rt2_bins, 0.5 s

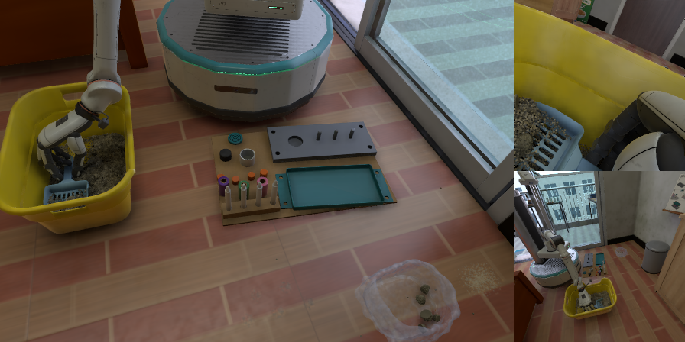R 614 -472 55, 30 -7 -95, 42 -89 19, 16, tips 21 46 177, 31 83 180, 6 82 179, -15 61 157, -31 63 143. Base. Camera 1213 119 895, -62 -2 -78, -9 100 4

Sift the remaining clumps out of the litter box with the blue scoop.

0 134 140 136 140 104 128 252 128 128 128 128 128 128 128 128 128 128 128 128 128 128 128 128 128 128
